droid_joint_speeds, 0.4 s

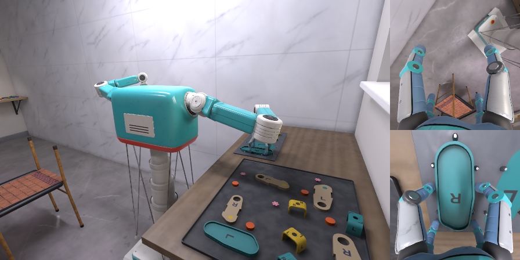R joints -29 75 23 127 77 -91 67, 242 -505 29, 0 0 -100, 71 -71 0, 99, tips 0 -55 124, 55 0 124, 0 57 123, -57 0 123. L joints 46 89 -25 126 -77 101 -39, 340 376 187, 0 0 -100, 0 -100 0, 126, tips 0 73 123, 73 0 123, 0 -73 123, -73 0 123. Torso joints 406. Base. Camera -805 -718 509, 81 48 -33, 49 -87 -5

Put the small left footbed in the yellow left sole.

[-0.50, -0.27, 0.84, 0.00, 0.17, -0.31, -0.38, 0.11, 0.000, -0.014, 0.000, 0.014, 0.000, 0.000, 0.000, 0.010, 0.000, -0.009, 0.000, 0.000, 0.00, 0.00, 0.00, 0.00, 0.00, 0.00, 0.00, 0.00, 0.000, 0.000, 0.000, 0.000, 0.000, 0.000, 0.000, 0.000, 0.000, 0.000, 0.000, 0.000, 0.000, 0.000, 0.000, 0.000]
